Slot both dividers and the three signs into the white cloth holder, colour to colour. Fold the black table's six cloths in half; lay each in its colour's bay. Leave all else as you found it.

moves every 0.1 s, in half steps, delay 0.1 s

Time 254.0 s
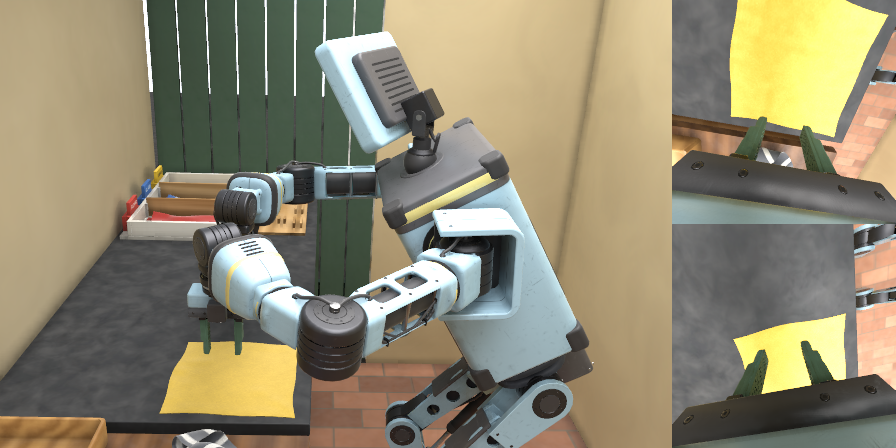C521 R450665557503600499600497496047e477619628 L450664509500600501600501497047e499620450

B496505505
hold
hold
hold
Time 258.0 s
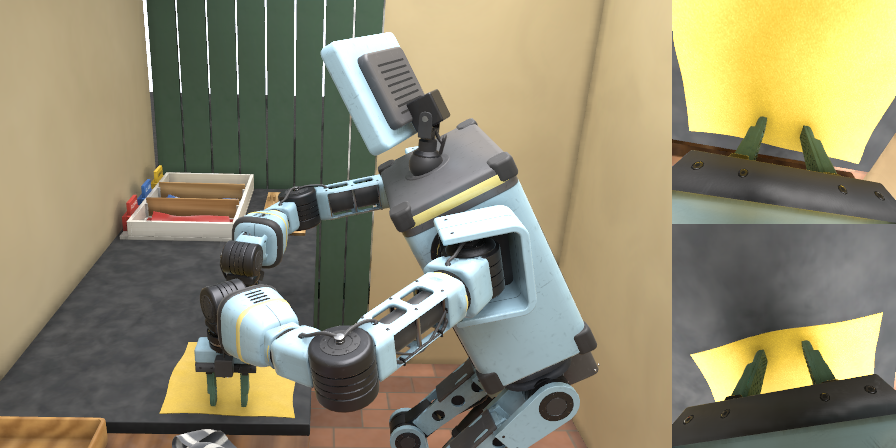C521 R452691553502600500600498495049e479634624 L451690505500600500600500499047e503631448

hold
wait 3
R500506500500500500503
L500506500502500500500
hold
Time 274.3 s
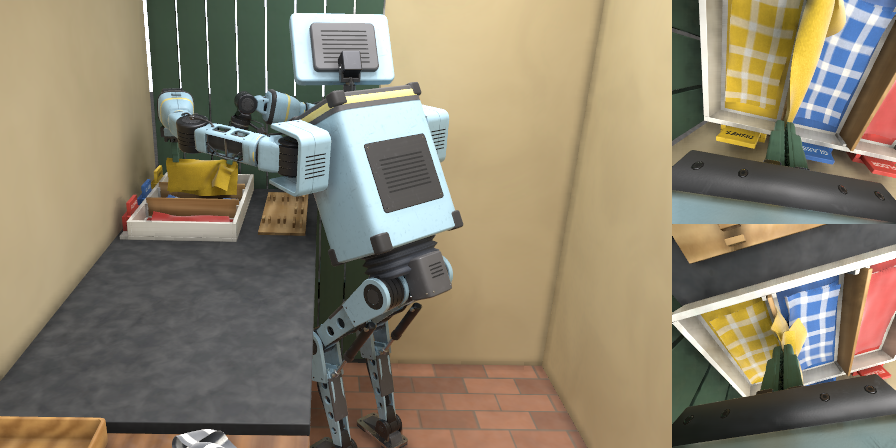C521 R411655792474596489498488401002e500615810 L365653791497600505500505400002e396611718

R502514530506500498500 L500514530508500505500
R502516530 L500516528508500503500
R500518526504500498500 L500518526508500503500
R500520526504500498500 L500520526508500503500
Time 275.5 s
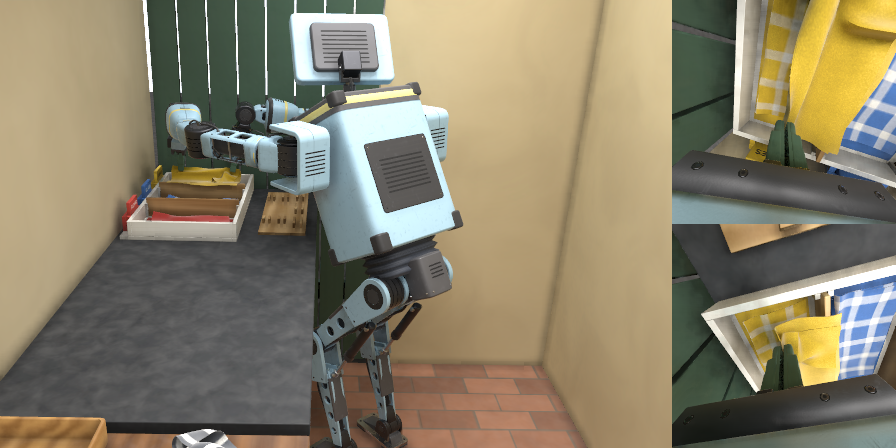C521 R412667809478597499498499400002e500619810 L365665808491597520500520402002e400617726

R501522516504500498500 L499522518506500504500
R501520514504500500500 L499522516506500504500
R501520516506500500500 L499522516506500504500
R499522516506500500500 L499522516506498504500
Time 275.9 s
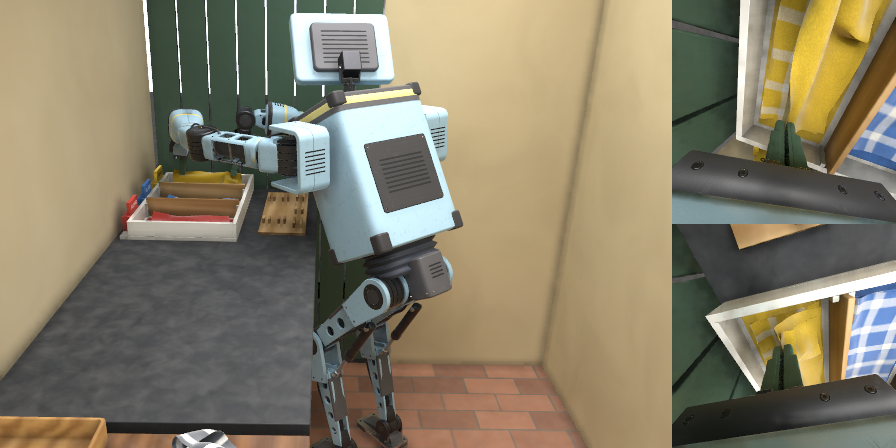C521 R412672812478598503498503400002e500621811 L365670812488596524499524403002e401620727

R499522516 L499522516506498504500
R501522514504500500500 L499522514506500504500
R501522514506500500500 L501522514504500504500
R501522514506500500500 L499520516506498504500
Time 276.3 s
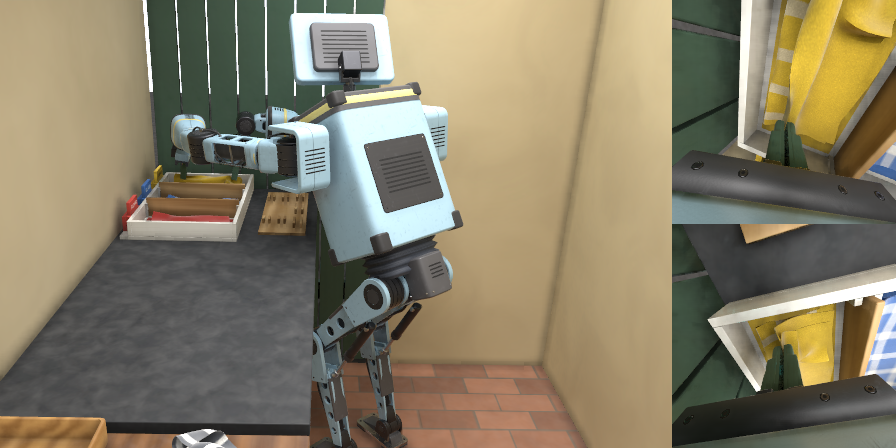C521 R412677816478597506498506400002e500623810 L365675815485595528499528404002e402623728

R501520516506500498500 L499520516506498504500
R501518514506502498500 L499520512506500502500
R499516510506500500500 L499518512506500502500
R499514510508500501500 L499514510506500500500
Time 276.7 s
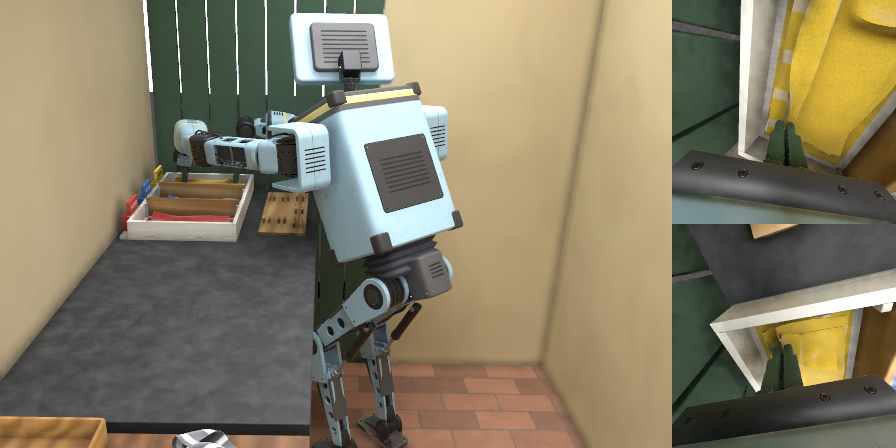C521 R412682819479597511497511401002e500625810 L365679819483593531499532405002e403625729

R501514510508500501500 L499514510506500500500
R499512508506500500500 L499514510506500500500
R499512508506500498500 L499512508504500500500
R500508506 L500508506504500500500
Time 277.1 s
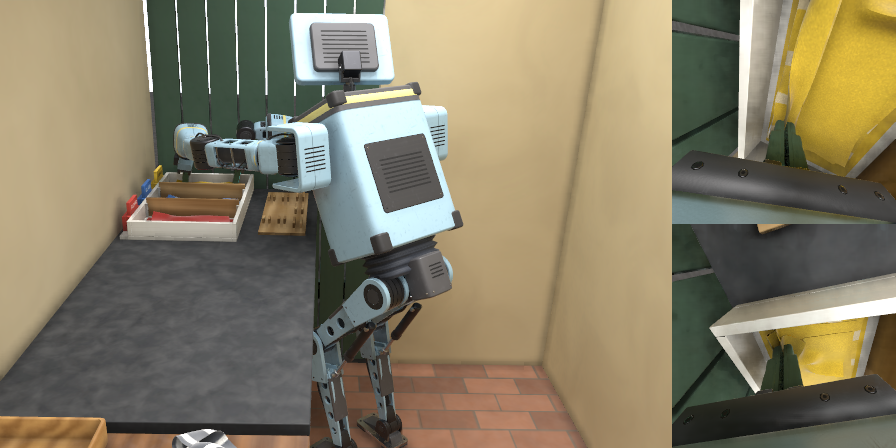C521 R412685821479596516498516401002e500626810 L365682821482592535499536407002e404628730

R500506504504500500500 L500508504
hold
hold
hold
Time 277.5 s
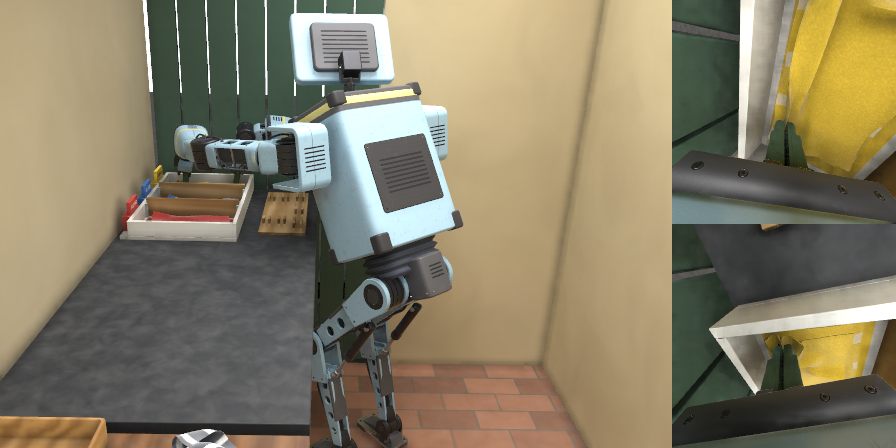C521 R412686822479596518498518402002e500627809 L365683821482591536499537407002e404628730

hold
hold
R500500500500500500514 L500502500500500500514
hold
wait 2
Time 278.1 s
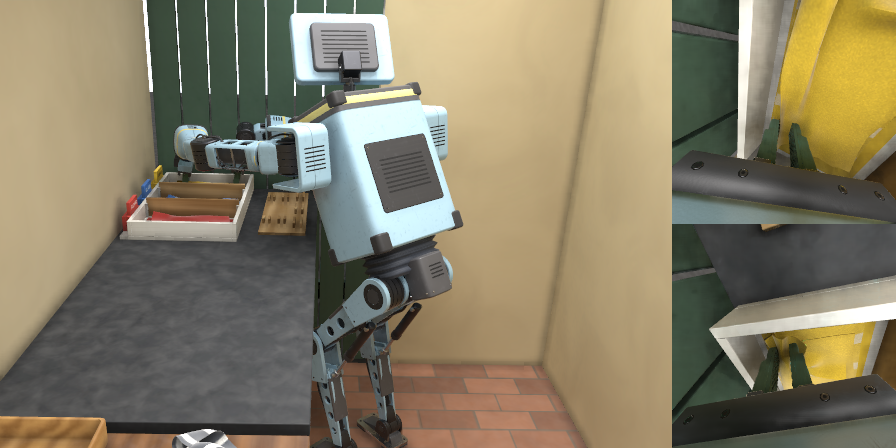C521 R412686822479596518498518402016e500627809 L365683821483592536499537407016e404628730

R500498500 L500496500
R500492500 L500492502
R500486502e502482504 L500484502
R500480502e502482504 L500478502
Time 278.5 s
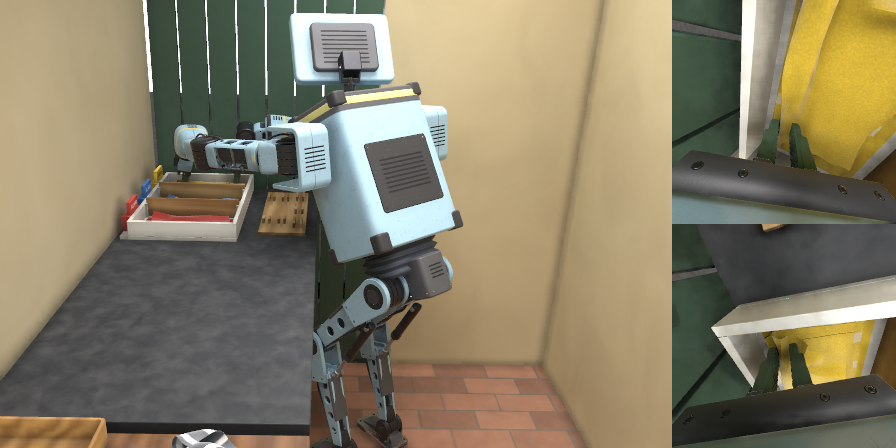C521 R412685822479596518498518402016e500627810 L365682822482591536499537407016e404628730

R502474504 L500474502
R502474502 L500474502
R502472500 L502472500
R502470496 L502468496498500500500
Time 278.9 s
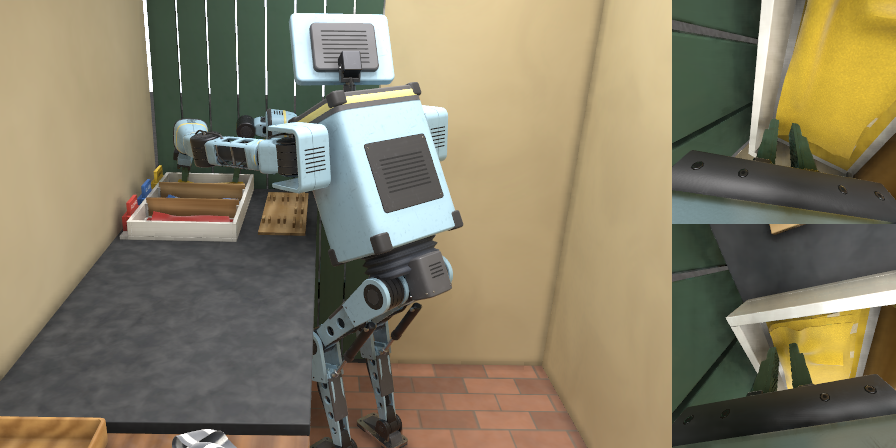C521 R412679822478596518498518402016e500623811 L365676822482591536499537407016e404626730

R505466490498502498504 L505464490496500498504
R505462486496502498500 L505464484496500498500
R507462480496500498504 L506462478496502498504
R510464477496500498500 L510464475494502498500
